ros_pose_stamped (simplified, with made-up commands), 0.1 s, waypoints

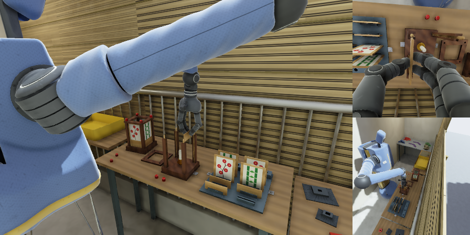R 622 -158 224, -2 5 -100, -21 98 5, 0, tips 0 -12 176, 15 10 179, -15 10 178. Base. Camera -55 -762 595, 67 68 -31, 70 -71 -4
pose: {position: {x: 0.6216, y: -0.1583, z: 0.2242}, orientation: {x: 0.104, y: -0.994, z: -0.027, w: 0.006}}
gripper: {position: 0.0000}
thumb: {thumb_x: 0.0000, thumb_y: -0.0117, thumb_z: 0.1765}
index: {index_x: 0.0152, index_y: 0.0100, index_z: 0.1785}
middle: {middle_x: -0.0152, middle_y: 0.0105, middle_z: 0.1777}
base: {forward: 0.0000, left: 0.0000, turn_left: 0.000}

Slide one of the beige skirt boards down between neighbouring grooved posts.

pose: {position: {x: 0.6208, y: -0.1590, z: 0.2171}, orientation: {x: 0.105, y: -0.994, z: -0.026, w: 0.005}}
gripper: {position: 0.0008}
thumb: {thumb_x: 0.0000, thumb_y: 0.0029, thumb_z: 0.1698}
index: {index_x: 0.0152, index_y: -0.0030, index_z: 0.1731}
middle: {middle_x: -0.0152, middle_y: 0.0002, middle_z: 0.1732}
base: {forward: -0.0001, left: 0.0005, turn_left: 0.000}
